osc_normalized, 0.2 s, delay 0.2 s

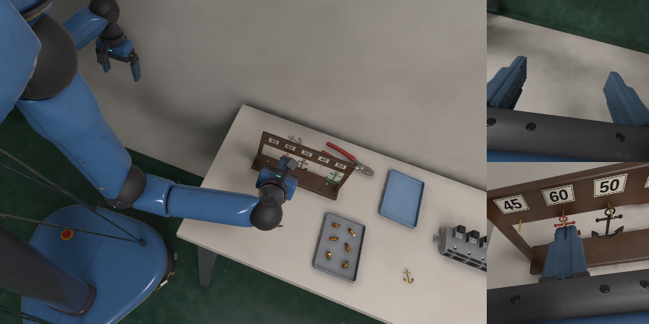R 333 -595 108, 91 -5 -42, -6 -100 0, 1. L 499 -18 73, 0 0 -100, 0 100 0, 94. Base. Camera -180 -559 898, 51 8 -85, 30 -95 10

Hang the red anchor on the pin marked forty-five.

[-0.054, 0.032, -0.001, 0.000, 0.000, 0.000, 1.00, 0.000, 0.000, 0.000, 0.000, 0.000, 0.000, -1.00, 0.000, 0.000, 0.000]
